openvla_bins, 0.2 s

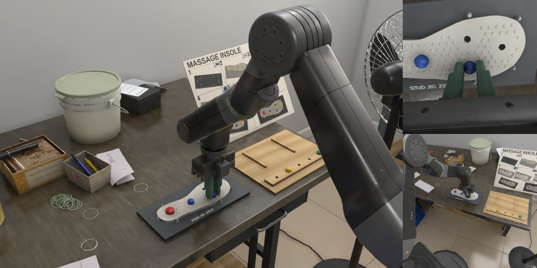R 31 157 1100, 0 86 51, 77 -32 55, 16. Base. Camera 1473, 0 -86 -51

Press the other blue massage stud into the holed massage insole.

128 128 128 128 128 128 68 128 128 128
